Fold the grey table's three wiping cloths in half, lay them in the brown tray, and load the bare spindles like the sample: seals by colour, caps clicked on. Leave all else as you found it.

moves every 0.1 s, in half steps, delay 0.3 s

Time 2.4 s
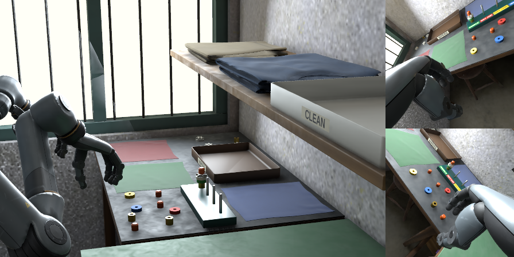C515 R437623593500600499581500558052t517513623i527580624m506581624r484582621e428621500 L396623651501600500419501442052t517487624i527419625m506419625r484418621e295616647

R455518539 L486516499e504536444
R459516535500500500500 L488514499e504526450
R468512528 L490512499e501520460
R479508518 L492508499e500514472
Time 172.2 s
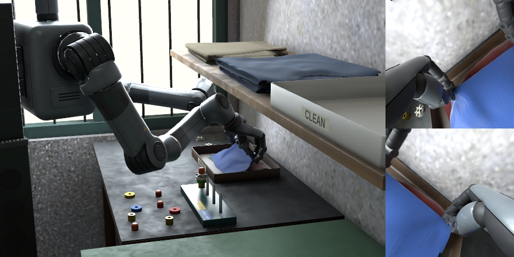C515 R545643702512599503594487531000t517550619i524554625m506553624r487548621e468614618 L535642743506600501402506481000t514459623i524451625m506453624r487452621e419591749

hold
L500500500
hold
hold
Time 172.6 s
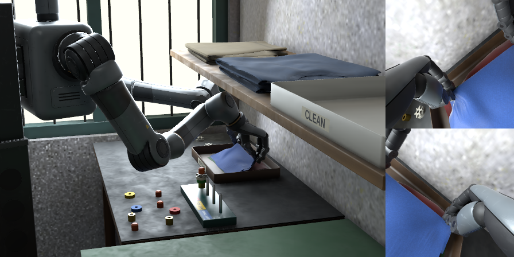C515 R547643703508600503595492531000t517550619i524554625m506553624r487548621e470613620 L537642743503600501402503481000t514459623i524451625m506453624r487452621e421589748

Rt506530480i498472485 L500500500498500502500t510457472i498529483m500512492
Rt504519489i499481491m500493496r500505500 Lt507469483i499518490m500504496r500495500
R500500500498500502500t501494501i500501498m500506499r499515501 L502498502t504495496i500497498m500489501r499489500
Rt499475505i501513500m500515501r498519500 Lt503516501i502482500m500477503r498480500
R502500500t499472505i501514500m500517501r499514500 Lt503521502i502478501m500480502r499485500
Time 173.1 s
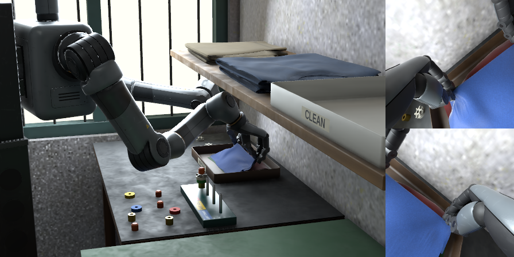C515 R547643703508600503595492531000t517550619i524554625m506553624r487548621e470613620 L537642743503600500402503481000t514459623i524451625m506453623r487452621e421589748

R502502500500500502500t500477504r499510499 L500500500500500502500t504523502i502481500m500485500r499490500
Rt500491501m500505500 L500500502t501509501i501493500m500496499r500495500
R500500498500502502500m500501500 L502500502t500501500i500501500
hold
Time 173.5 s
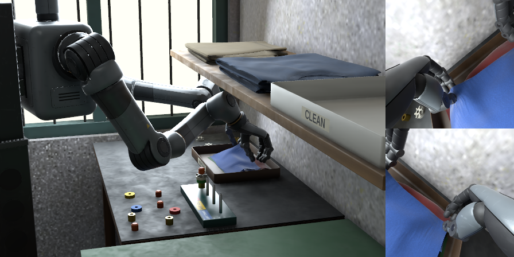C515 R547643703507600502595493531016t517532623i525564625m506565625r486565621e470612620 L537642744503600500402503481017t516468623i525436625m506434626r486436621e422589748

R500498500500500502500 Li500502500
hold
R500500500
hold
